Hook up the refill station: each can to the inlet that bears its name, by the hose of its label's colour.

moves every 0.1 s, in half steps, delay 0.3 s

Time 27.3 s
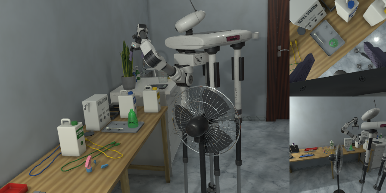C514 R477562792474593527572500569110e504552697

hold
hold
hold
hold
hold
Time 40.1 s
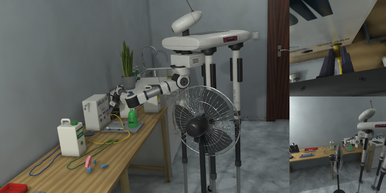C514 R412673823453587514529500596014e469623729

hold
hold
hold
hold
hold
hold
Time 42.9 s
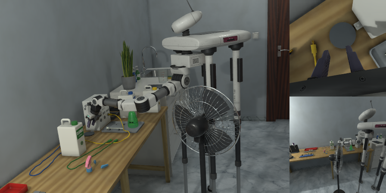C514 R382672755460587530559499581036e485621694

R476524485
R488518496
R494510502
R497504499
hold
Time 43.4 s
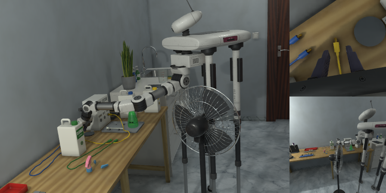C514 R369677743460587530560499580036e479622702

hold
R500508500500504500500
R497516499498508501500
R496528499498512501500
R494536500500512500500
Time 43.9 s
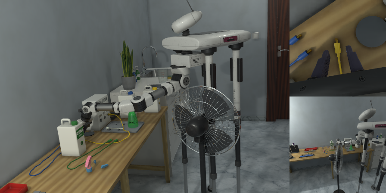C514 R368678743460587530560500580036e479623702

R496540499500510500500
R496534501
R496524501
R498516501
hold
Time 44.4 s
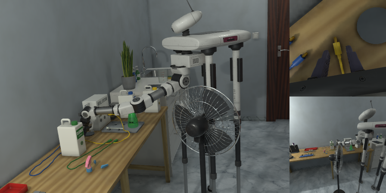C514 R367687743463587533567500574036e478626707

hold
hold
R500500500500500500464
hold
hold
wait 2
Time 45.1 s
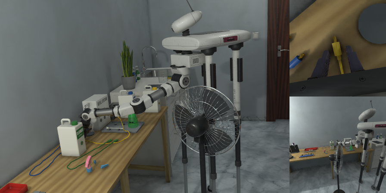C514 R367689743463587533567500575036e477627708

hold
hold
hold
hold
hold
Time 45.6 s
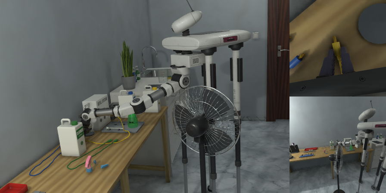C514 R367689743463587533567500575014e477627708

hold
Re501510504
Re503524509
Re505530513
Re505528513
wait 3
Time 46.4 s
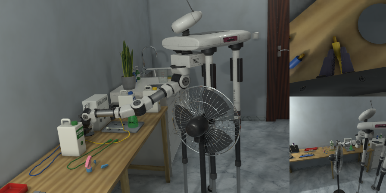C514 R367689743463587533567500574014e478633711

R500490500
R501474502
R501448504
R504426505503500501500
R508404510504502505500
R512392515506502506500
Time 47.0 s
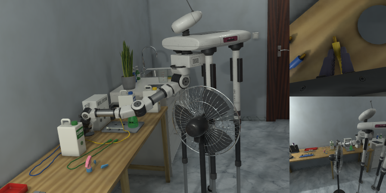C514 R367687743462587533567501575014e478632710

R514386521507504508500
R514384523509504507500e507470472
R517384524509504507500e506466475
R517384524509502507500e502466480
R517384524509502507500e502464482
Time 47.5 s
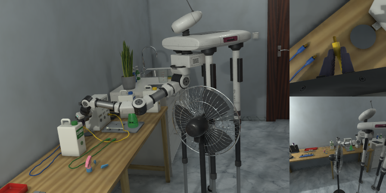C514 R369662746459584536568501574014e480627703

R517384524510504509500
R517382524510504509500
R517382524509504507500
R517382524509502507500e494454496
R517384524509502507500e495452498
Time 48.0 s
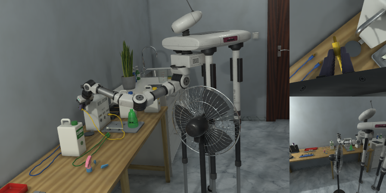C514 R374629753454576545570500572014e481617698

R516384522508504510500e496454499
R517382524508504510500e493452505
R517384524509502507500e494450506
R518384526509502507500e491446512
R520390533510502509500e493450511
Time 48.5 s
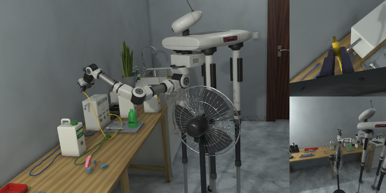C514 R378602758450570551571500570014e479607697

R524398544510498509500
R528414562510494509500
R534426577510492509500
R535436587507490508500
R536438591507488508500
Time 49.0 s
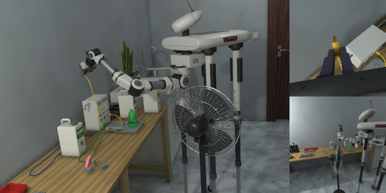C514 R384571768445561557572500570014e477593701

R538440595508488510500e492462526
R540440594510488509500
R539440592508488510500
R539440592508488510500
R540440594508488510500
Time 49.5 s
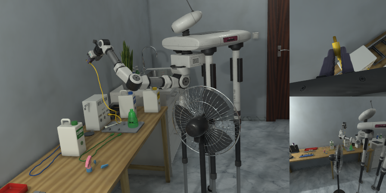C514 R393556788436553555565500576014e475586706

R540440594508488510500e494446555
R539442592506488511500e499442558
R541448587506490511500
R546472575504492505500
R551500560500494500500
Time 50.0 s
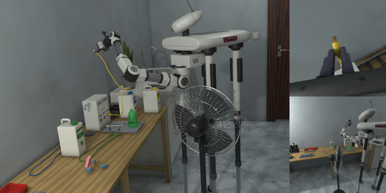C514 R404539815425543551556500583014e473570721

R558542539495496493500
R565572522491498486500e499506496
R567594510490500482500e497514486
R568600508489502481500e496516489
R570602507489502481500
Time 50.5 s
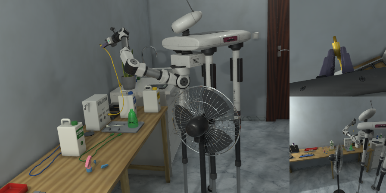C514 R417539831422542546551500586014e472566729

R570602507489502481500
R570600507489502481500
R570600507488502479500e491522505
R573600508488502479500e492520507
R573600508489502481500e490524514
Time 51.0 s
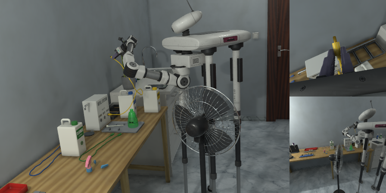C514 R435565833430558542551500586014e470572727

R572600506487502481500e489526517
R570600507488500483500e488526521
R570600505490496484500e489526523
R568600506493494486500e490524527
R565600505493490487500
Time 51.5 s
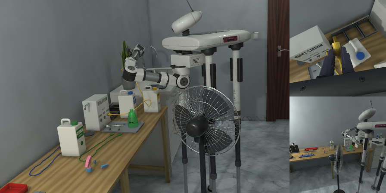C514 R454591834442573536553500585014e468578731

R565600505495486491500
R565600503497482492500e491522548
R565600503497480492500e498492547
R565600503497480492500e498494554
R565600503497480492500e498514566
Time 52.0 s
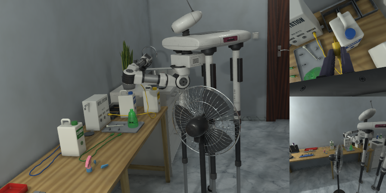C514 R471617836447581527545500589014e465585740

R565600503497482492500e499516570
R565600503497482492500e502512571
R568594506499484492500e506526576
R572588513500486494500e508544584
R578574523499492496500e517524596
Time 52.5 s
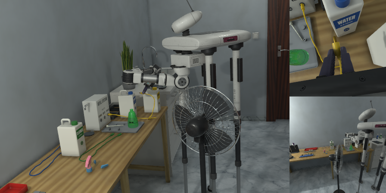C514 R486641836448584516530500595014e465586753

R587558535499498496500e529506606
R593542548501502497500e539508611
R598534555501506497500e545522609
R599530558499510498500e553530607
R597528559500510500500e559534600
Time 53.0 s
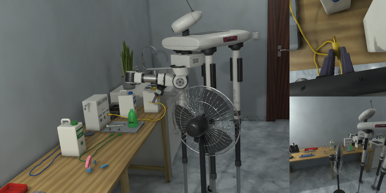C514 R505662841450586510521500598014e468591776

R588526556500510500500e558532586
R571520551502508499500e552524569
R540518541e534512541
R511516530500504500500
R488510519
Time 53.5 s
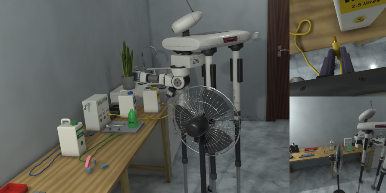C514 R532670857452586514528501596014e485599807

R482504510
R487502505
hold
hold
hold
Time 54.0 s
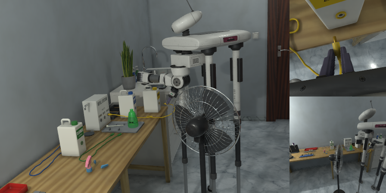C514 R533673862452586515530500595014e486600808

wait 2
R492502526500498494500
R484504550499498490500
R474502545e494500494
R470500523499500496500e490492489
R470500511
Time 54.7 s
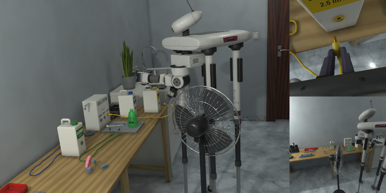C514 R532673866454588514529500596014e486601808

R475500509
R483500506
R491498503
R496498501
R498500501
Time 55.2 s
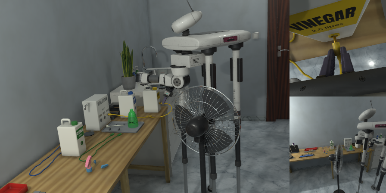C514 R524674871456589513529500596014e484600806

hold
hold
R496500501509500497500
R492500503525500493500
R490500501535500490500
R490500501538500489500
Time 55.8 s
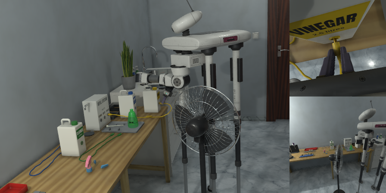C514 R524673872456589514529500596014e484600805

R489502504540500488500
R489502504540498488500
R491500503523498494500
R492500501493498505500
R492500501470498511500
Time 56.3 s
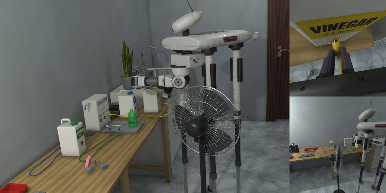C514 R523674872467583544528464589014e474606790

R491500503462498513500
R491500503460500514500
R491500503461500516500
R491500503461500516500
R491500503463500515500
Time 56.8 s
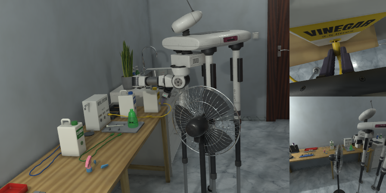C514 R523674872462589526529485594014e479604798

R491500503463500515500
R492500501461500516500
hold
R492500503508502499500
R491500503532502493500
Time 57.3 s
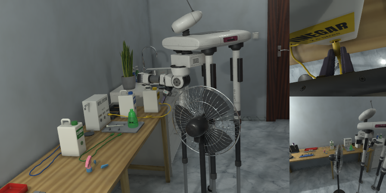C514 R522674872452587495529521593014e489602812

R491500503541500490500
R492500503541498490500
R492500503541498490500
R492500503538500489500
R492500503538500489500
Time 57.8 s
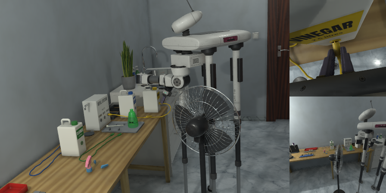C514 R522674872457589514530500595014e482604803

R492500503541498490500
R492500501541498490500
R490500501523498494500
R490500501492498503500
R490500501470496511500
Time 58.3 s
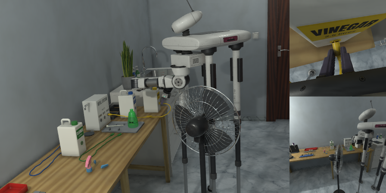C514 R522673872466584542529467590014e475608792

R490500501461496516500
R490500501461498516500
R490500501461498516500
R490500501470500513500
R491500503484500508500
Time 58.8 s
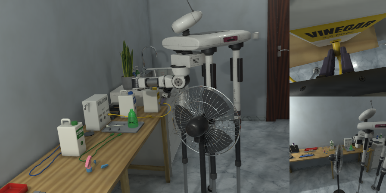C514 R522673872461588526529485594014e478607797

hold
hold
R491500503499500503500
R490500501486500507500
R490500501470500513500
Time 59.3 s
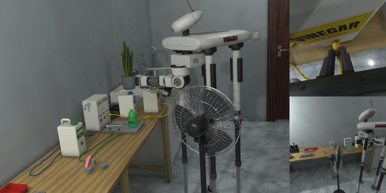C514 R522674872457590513530500595014e482606803

R492500501463500515500
R492500501467500514500
R492500503493500505500
R491500503520500497500
R491500503537500491500
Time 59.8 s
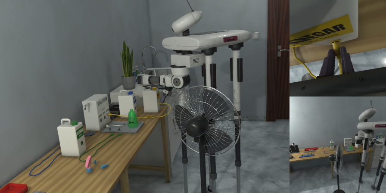C514 R522674872451587493529524593014e489605811

R492502501541500490500
R492502501541500490500
R492502501538498489500
R490500501538498489500
R491500503540498488500
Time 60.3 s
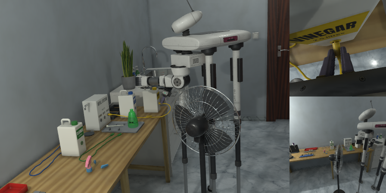C514 R522673872458589518531496595014e481607801

R491502503540498488500
R492500501535496490500
R492502501508496499500
R490502501479496507500
R490502501462498513500
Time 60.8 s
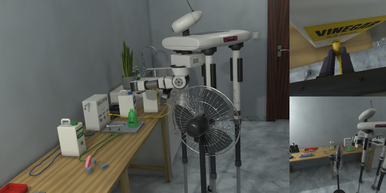C514 R522673872467583545529464589014e474613788

R490502501460498514500
R490502501461498516500
R490500501461500516500
R490500501461500516500
R490500501461500516500
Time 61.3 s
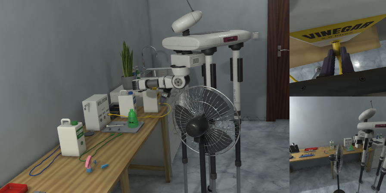C514 R521674872461589523529488595014e479611798

R490500501461500516500
R492502501467500514500
R492502501491500505500
R492502501520500495500
R490502501537500491500
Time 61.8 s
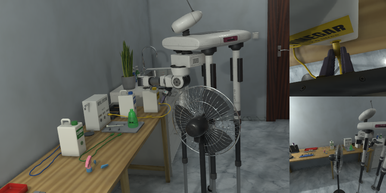C514 R521673872451587493529523593014e489608811

R490502501541500490500
R492502503541500490500
R492502503540498488500
R492502503540498488500
R490502501538498489500
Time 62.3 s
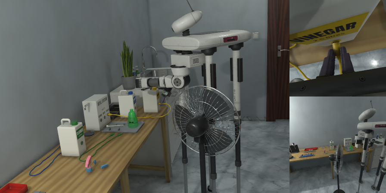C514 R521673872457589514530500595014e483610803

R490502501538498489500
R492502501535498490500
R490502501508498499500
R490502501480496509500
R491502503462496513500
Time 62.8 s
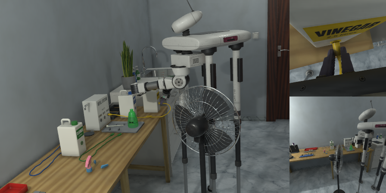C514 R521673872468582547528461588014e473618784

R490502501460498514500
R490502501461500516500
R490502501461500516500
R490502501461500516500
R490502501463500515500
